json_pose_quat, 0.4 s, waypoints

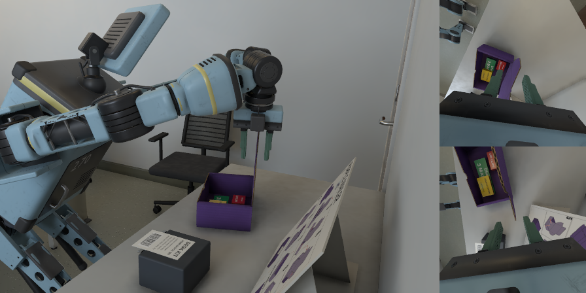R 657 -159 240, -2 14 -99, 100 9 -1, 45. L 616 162 242, 3 -16 -99, 97 23 -1, 43. Base. Camera 733 -1002 510, -18 94 -29, 98 20 4
{"right": {"position": [0.657, -0.159, 0.240], "rotation": [0.058, -0.674, -0.735, -0.045], "gripper": 0.045}, "left": {"position": [0.616, 0.162, 0.242], "rotation": [0.059, 0.616, 0.783, -0.054], "gripper": 0.043}, "base": [0.000, 0.000, 0.000]}

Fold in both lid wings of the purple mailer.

{"right": {"position": [0.656, -0.158, 0.240], "rotation": [0.057, -0.674, -0.735, -0.045]}, "left": {"position": [0.632, 0.157, 0.241], "rotation": [0.041, 0.670, 0.739, -0.053]}}
